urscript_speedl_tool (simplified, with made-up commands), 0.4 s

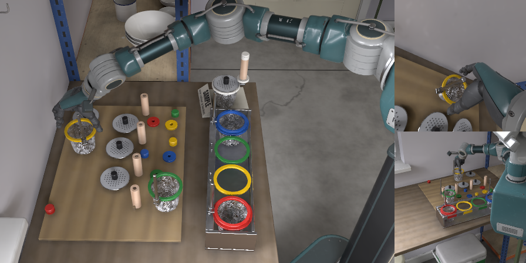R -315 949 911, 1 100 0, -98 1 21, 96, tips 15 -10 123, 24 103 125, 7 104 125, -10 40 66, -21 39 60. Base. Camera 1047, 1 73 68, 100 -1 0

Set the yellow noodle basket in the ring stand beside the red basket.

speedl(in_tool([0.000, 0.000, 0.022, 0.00, 0.00, 0.00]), a=5)
rq_move(0)
set_thumb([0.000, 0.000, 0.000])
set_index([0.000, 0.000, 0.000])
set_middle([0.000, 0.000, 0.000])
set_ring([0.000, 0.000, 0.000])
set_little([0.000, 0.000, 0.000])
set_base([0.000, 0.000, 0.000])
